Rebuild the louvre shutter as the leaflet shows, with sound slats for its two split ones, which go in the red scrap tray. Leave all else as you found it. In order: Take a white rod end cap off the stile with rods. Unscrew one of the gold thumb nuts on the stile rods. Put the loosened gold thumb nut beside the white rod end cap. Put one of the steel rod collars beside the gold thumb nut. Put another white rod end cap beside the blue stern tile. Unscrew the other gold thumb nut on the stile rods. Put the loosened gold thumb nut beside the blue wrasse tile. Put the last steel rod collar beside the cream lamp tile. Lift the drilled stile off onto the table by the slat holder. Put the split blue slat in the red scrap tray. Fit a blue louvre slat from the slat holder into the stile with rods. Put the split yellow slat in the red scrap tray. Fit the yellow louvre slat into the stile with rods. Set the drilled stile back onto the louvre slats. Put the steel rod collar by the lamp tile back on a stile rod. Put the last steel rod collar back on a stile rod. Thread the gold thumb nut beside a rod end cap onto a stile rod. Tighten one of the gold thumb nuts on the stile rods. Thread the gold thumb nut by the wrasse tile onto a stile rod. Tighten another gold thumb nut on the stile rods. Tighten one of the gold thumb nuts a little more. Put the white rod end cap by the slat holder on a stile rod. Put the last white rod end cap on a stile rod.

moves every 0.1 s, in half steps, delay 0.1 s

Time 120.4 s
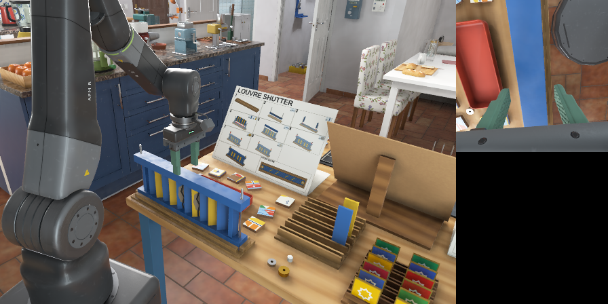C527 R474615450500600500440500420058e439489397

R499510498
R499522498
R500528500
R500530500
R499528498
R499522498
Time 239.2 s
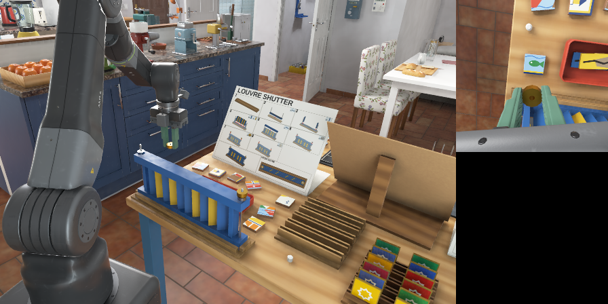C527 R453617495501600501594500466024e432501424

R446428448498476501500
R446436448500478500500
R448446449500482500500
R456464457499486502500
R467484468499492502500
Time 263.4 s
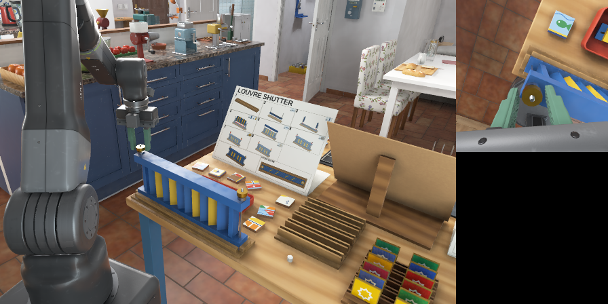C527 R436615480500600499599500486026e425494412

hold
R501500498502508501500
R501500498500550500500
R501500498500594500500
R499500498500614500500
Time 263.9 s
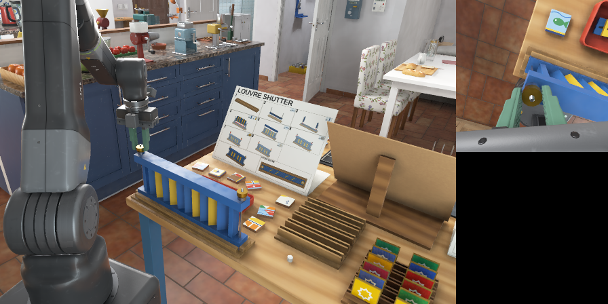C527 R436615480500600500592500461026e425494412

R499500498500618500500
R499500498500618500500
R499500498500618500500
R498500499500618500500
R498500499500618500500
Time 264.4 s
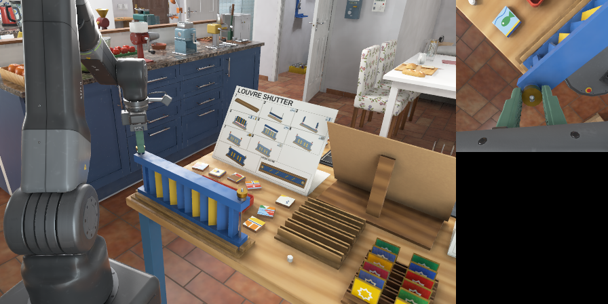C527 R436615479500600500494500400026e425494412

R498500499500616500500
R498500499500616500500
R498500499500618500500
R498500499500618500500
R499500502500618500500
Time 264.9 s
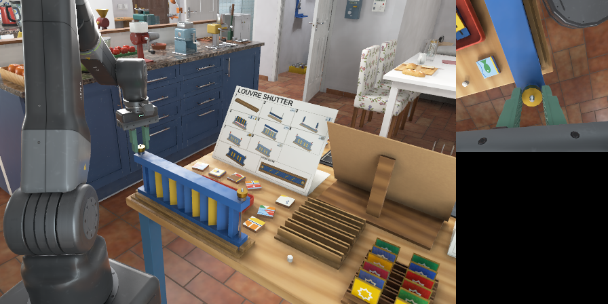C527 R436615479500600500407500462026e425494412

R499500502500618500500
R499500502500618500500
R500500500500618500500
R500500500500618500500
R500500500501616498500
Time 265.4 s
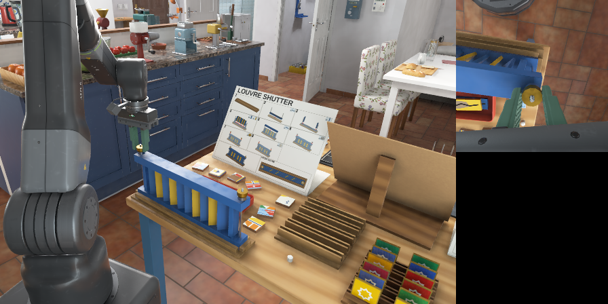C527 R436615479500600499419500559026e425494412

R500500500501616498500
R500500500500618500500
R501500498500618500500
R501500498500618500500
R501500498500618500500
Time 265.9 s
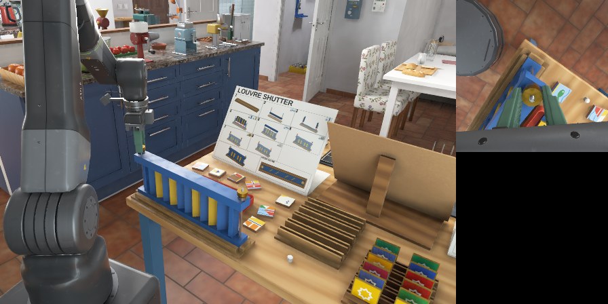C527 R436615479500600500518500598026e425494412

R501500498500618500500
R501500498500618500500
R501500498500610500500
R501500498500568500500
hold
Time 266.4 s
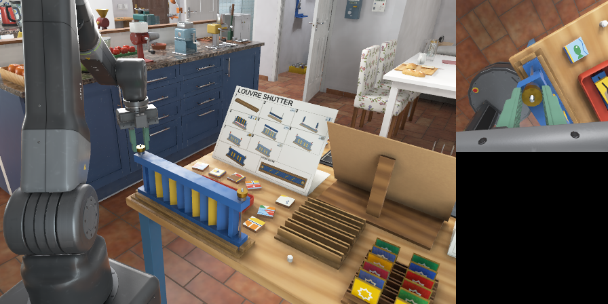C527 R436615480500600500595500531026e425494412

R501500498500504500500
hold
hold
R501500498500500500510
R501500498500500500508
hold
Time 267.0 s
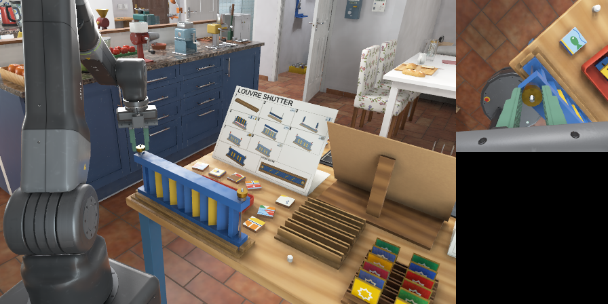C527 R436615480500600500596500529026e425494412

hold
R501498498500490500500
R501498498500450500500
R501498498500408500500
R501498498500390500500
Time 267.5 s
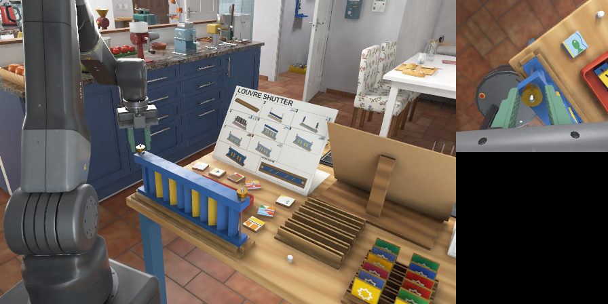C527 R436615480500600500585500553034e425495412

R501498498500386500500
R501498498499384502500
R501498498499384502500
R501500498502384501500
R501500498502384501500
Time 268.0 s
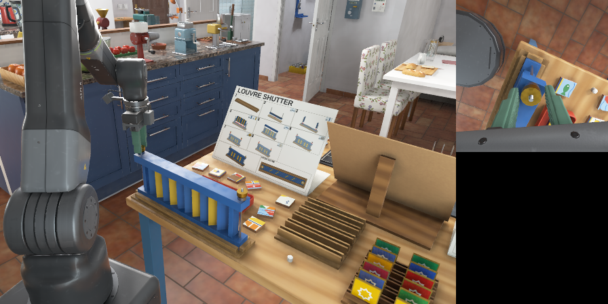C527 R436615480500600500480500598034e425494412

R501498498500386500500
R501498498500386500500
R501500498500384500500
R501500498500384500500
R501498498500386500500
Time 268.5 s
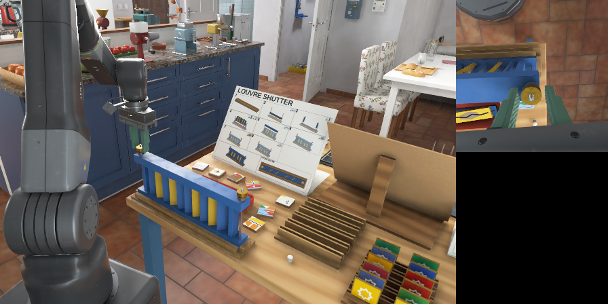C527 R436616480500600500407500537034e425494412

R501498498500386500500
R501498498500384500500
R501498498500392500500
R501498498500434500500
R501500498500478500500
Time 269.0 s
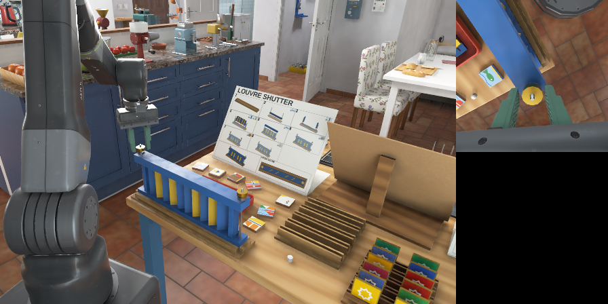C527 R436615480500600500420500440034e425494412

hold
hold
R501498496500500500466
hold
hold
hold
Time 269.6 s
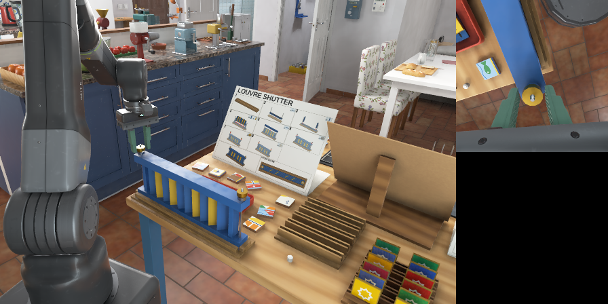C527 R436615479500600499423500437034e425494412

hold
hold
R501498498502508501500
R501498498500550500500
R500498500500594500500
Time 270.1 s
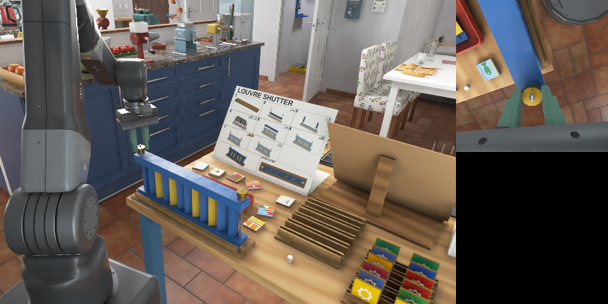C527 R436615479500600500413500450024e425494412

R501498498500614500500
R501498498500618500500
R501498498500618500500
R501498498500616500500
R501498498500616500500
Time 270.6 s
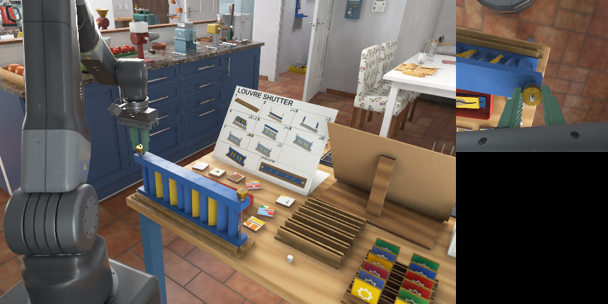C527 R436616479500600500416500555024e425494412

R501498498500618500500
R500498500500618500500
R500498500500618500500
R498498499500620500500
R498498499500622500500
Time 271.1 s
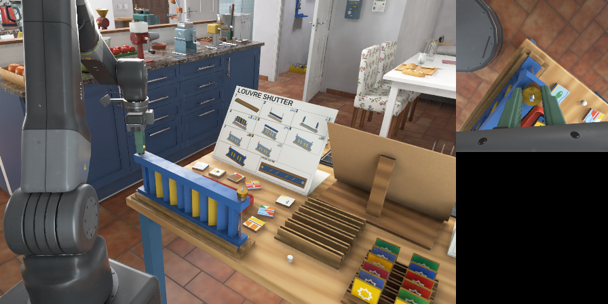C527 R436616479500600500511500599024e425494412

R500498500500622500500
R501500498500614500500
R501500498502572501500
hold
hold
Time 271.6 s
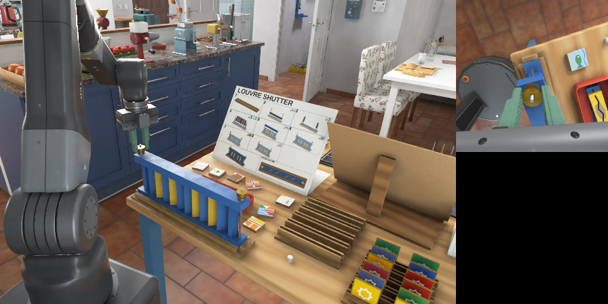C527 R436616479499600500577500564024e425494412

hold
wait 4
R502500499500542500500
R502500499500576500500
R501500498500558500500
hold
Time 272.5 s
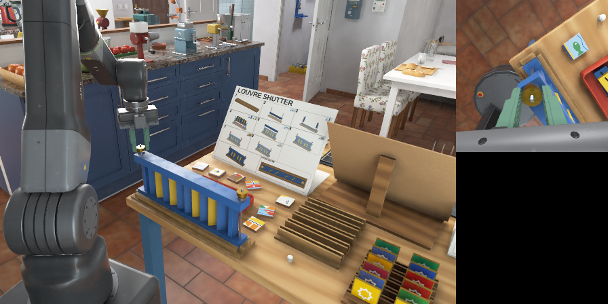C527 R436616479499600500594500534026e425494412

R501500498501506498500
hold
R501500498500502500500
hold
R501500498500502500514
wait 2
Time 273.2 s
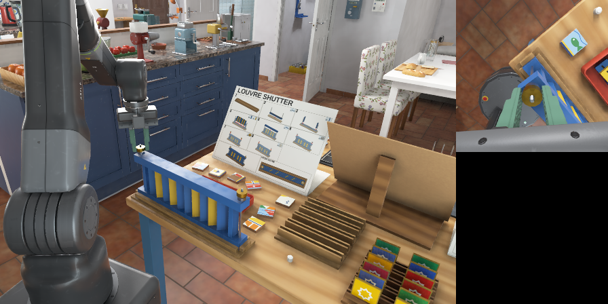C527 R436616479500600500595500532036e425494412

hold
R501494498
R501478498
R503458497500496500500
R509442490500480500500
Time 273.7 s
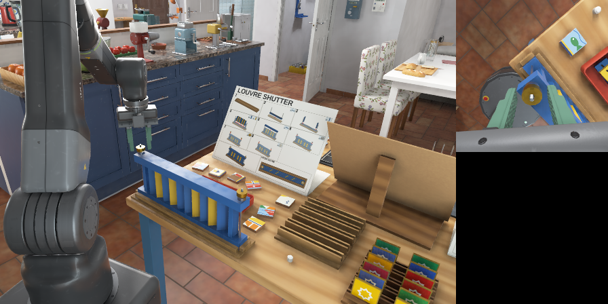C527 R436611479500600500595500532040e425493409

R519434482500460500500
R539434469500434500500
R557440457500412500500
R564454449500404500500
R564468449498400499500
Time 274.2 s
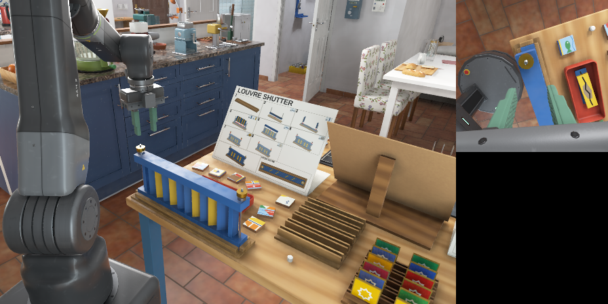C527 R446596472500600501562500578040e429488394

R563476451498398499500
R560482454500398500500
R558486454500398500500
R558490456501398498500
R557492457501398498500
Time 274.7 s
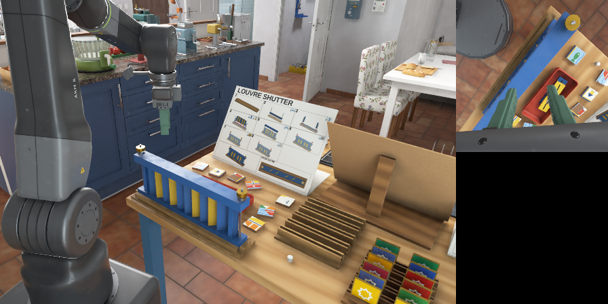C527 R462591459499600500471500596040e432486384

R555496457499398498500
R555496457498398499500
R553498456500398500500
R553500456501398498500
R555502457501398498500
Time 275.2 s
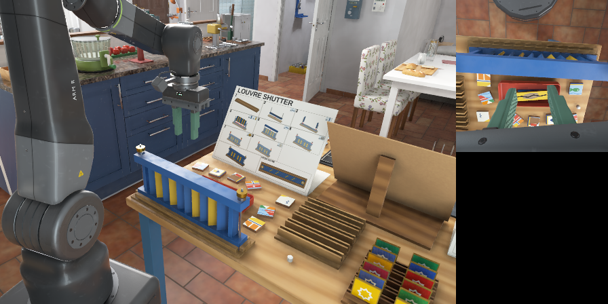C527 R478590447499600500405499530040e434485379

R557506457498398499500
R557508457499398498500
R558512456501398498500
R558514454500400500500
R563522453498400499500
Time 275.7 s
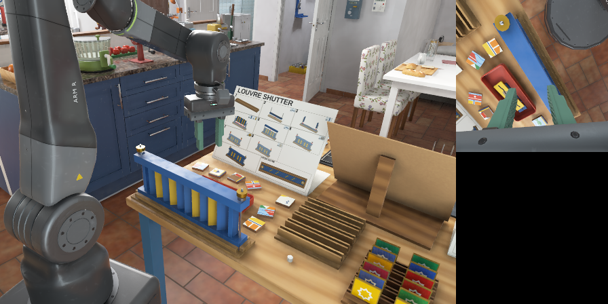C527 R494592435499600500422500438040e439485380

R565530451501398498500
R561542452501402498500
R553554456501412498500
R537552471501436498500
R519542484499460498500
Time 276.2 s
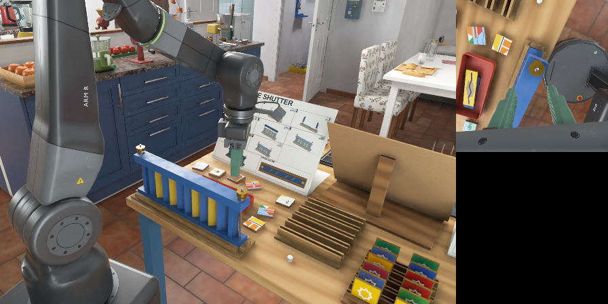C527 R511605422499600500502500400040e449488385

R506522493499480498500
R501506498500494500500
R498500499
hold
hold
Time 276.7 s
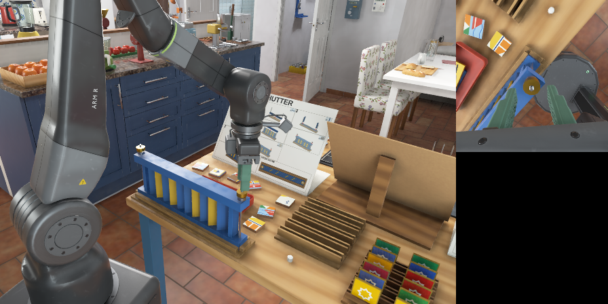C527 R512608422500600500511500401040e451488387

hold
R498498501
hold
R498498501
hold
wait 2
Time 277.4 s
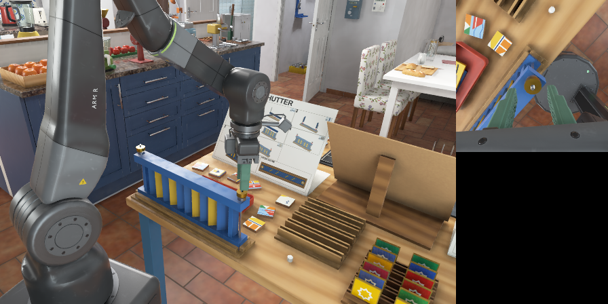C527 R511608422500600500511500401040e451488387

R497514497
R497530497
R499536498
R498532499
R498518499
hold
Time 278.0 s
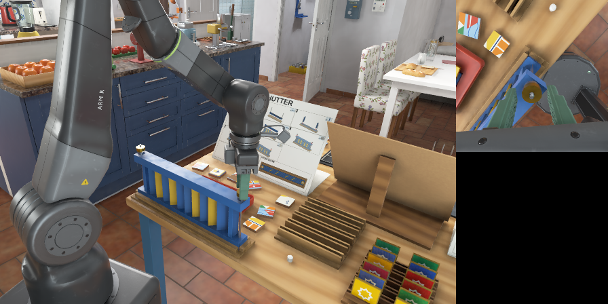C527 R511615422500600500511500401040e455490391

hold
hold
R498500499500500500460
hold
hold
hold
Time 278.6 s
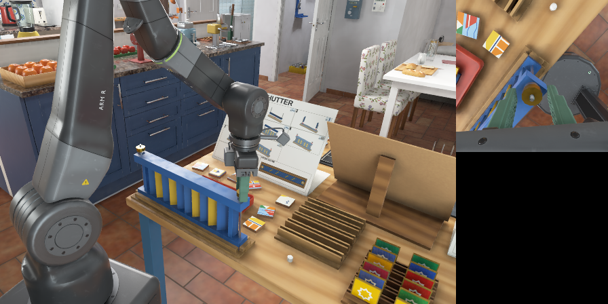C527 R511615422500600500511500401027e455490391

hold
hold
R498498499500526500500
R498498499500574500500
R498498499500606500500
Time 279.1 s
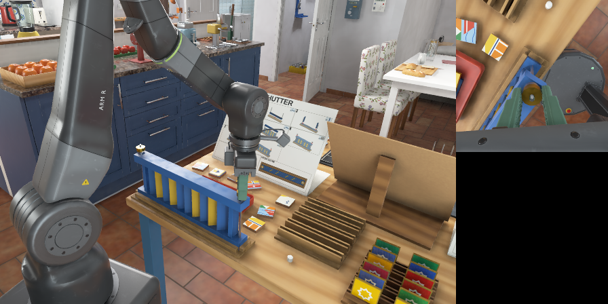C527 R511615422500600500485500401025e455490391

R498498499500616500500
R499498498500618500500
R499498498498618499500
R499498498498618499500
R498498499500616500500
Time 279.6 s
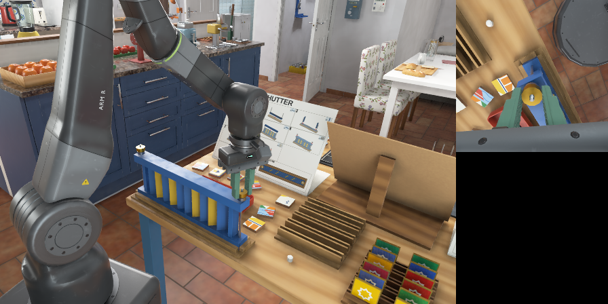C527 R511616422500600500402500481025e455490391

R498498499500618500500
R498500499500618500500
R498500499500618500500
R498500499500620500500
R498500499500620500500
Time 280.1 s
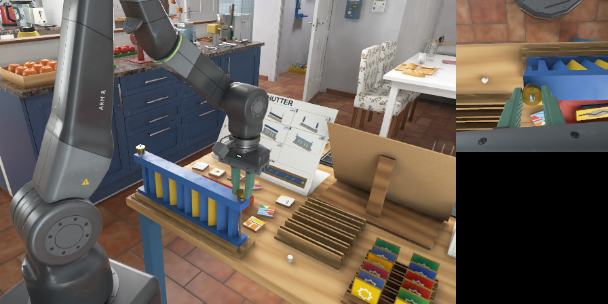C527 R511616422500600499431500572024e455490391

R498500499500622500500
R498500499502622501500
R498498499500622500500
R498498499500620500500
R498500499501620498500
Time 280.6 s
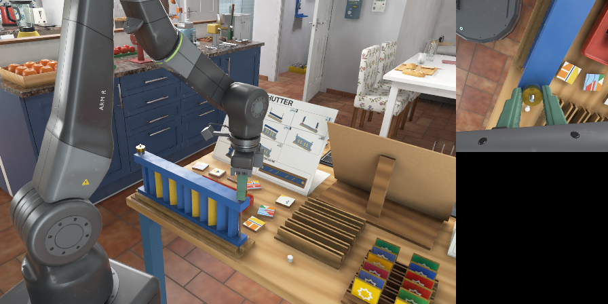C527 R511616422500600500535501594027e455490391

R498500499501620498500
R498498499500620500500
R499498498500620500500
R499500498500620500500
R498500499500594500500
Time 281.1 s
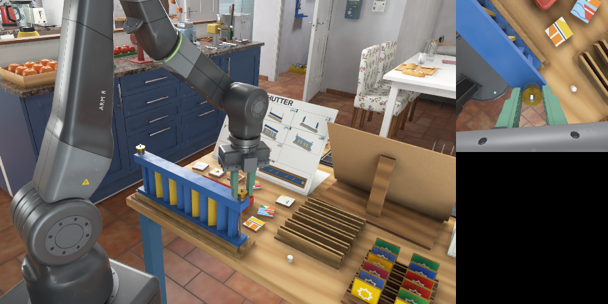C527 R511616422500600500600500509026e455490391

R498500499500546500500
hold
hold
R498500499500504500510
hold
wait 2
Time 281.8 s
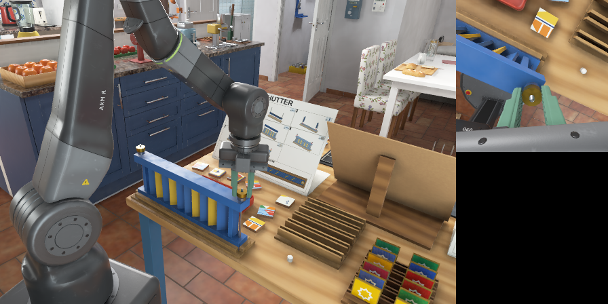C527 R511616422500600500599500490024e455490391

hold
R498498499
R498494499
R498478499
R501460498
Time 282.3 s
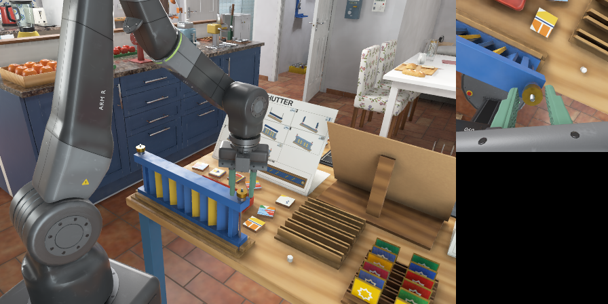C527 R511614422500600500599500488035e454490390

R510452494
R526454488500502500500
R555472480500506500500
R580494472500510500500
R587526470500512500500
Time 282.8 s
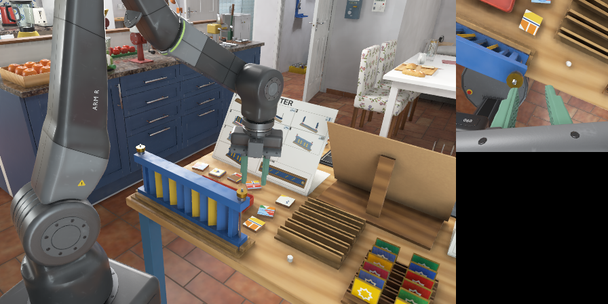C527 R525606417500600500599500483035e457490387

R580554472500514500500
R566576477499514498500
R553590481499514498500
R539598486501516498500
R526604488501514498500
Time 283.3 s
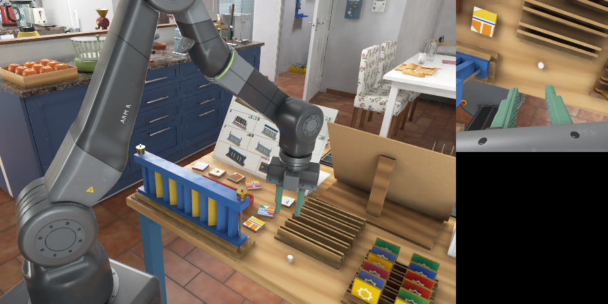C527 R541626412499600500596501470035e479501395

R514602493501512498500
R507596496500510500500
R503574497500508500500
R501550498
R498522499501502498500
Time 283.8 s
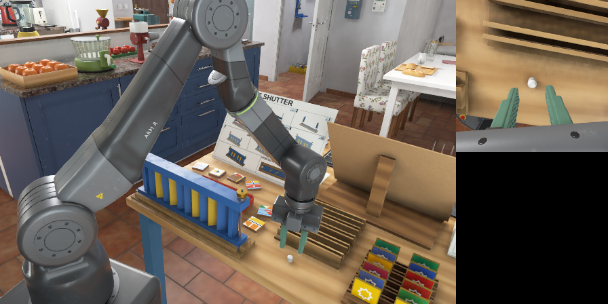C527 R544649411499600500593501463035e493513401

hold
hold
hold
hold
R498512499500500500496
R498524499
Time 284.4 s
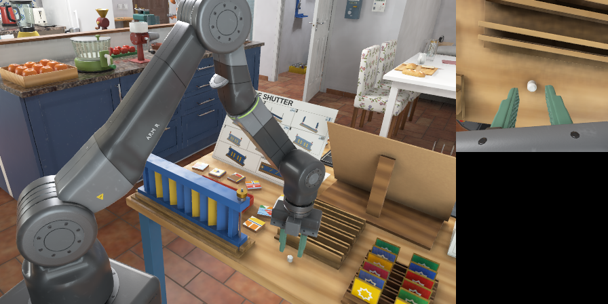C527 R543651411500600500593500462035e494514402

R498528499
R498524499
R498512499
hold
hold
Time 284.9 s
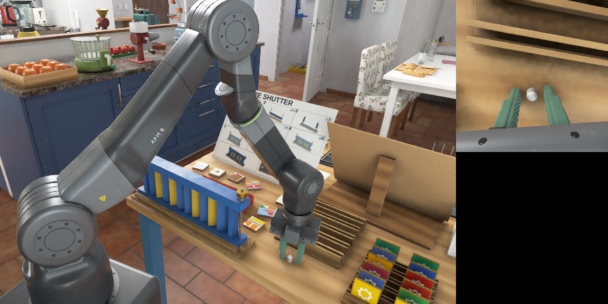C527 R544656411499600500593500462031e497518404

R496500499501500498494
hold
R498498499500500500500
hold
R498498499500500500494
hold
